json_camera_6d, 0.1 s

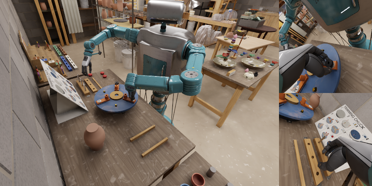R -421 -163 1163, -3 79 61, -30 58 -76, 35, tips 15 22 124, 24 72 125, 6 71 126. L -51 30 918, -4 79 62, 19 61 -77, 18, tips 14 -30 123, 24 -68 127, 5 -58 124. Base. Camera 706, 3 -79 -61
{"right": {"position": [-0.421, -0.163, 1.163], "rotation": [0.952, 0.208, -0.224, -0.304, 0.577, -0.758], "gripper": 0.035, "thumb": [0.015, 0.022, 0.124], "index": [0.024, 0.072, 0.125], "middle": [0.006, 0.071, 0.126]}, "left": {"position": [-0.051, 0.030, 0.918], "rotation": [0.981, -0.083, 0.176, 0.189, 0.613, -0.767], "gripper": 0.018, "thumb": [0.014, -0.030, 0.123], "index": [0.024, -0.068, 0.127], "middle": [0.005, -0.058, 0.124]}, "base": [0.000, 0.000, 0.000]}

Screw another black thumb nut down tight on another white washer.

{"right": {"position": [-0.420, -0.164, 1.162], "rotation": [0.952, 0.209, -0.223, -0.304, 0.577, -0.758], "gripper": 0.035, "thumb": [0.015, 0.021, 0.124], "index": [0.024, 0.072, 0.125], "middle": [0.006, 0.071, 0.126]}, "left": {"position": [-0.046, 0.030, 0.917], "rotation": [0.983, 0.136, -0.127, -0.184, 0.603, -0.776], "gripper": 0.003, "thumb": [0.017, -0.035, 0.122], "index": [0.022, -0.053, 0.123], "middle": [0.006, -0.055, 0.123]}, "base": [0.000, 0.000, 0.000]}
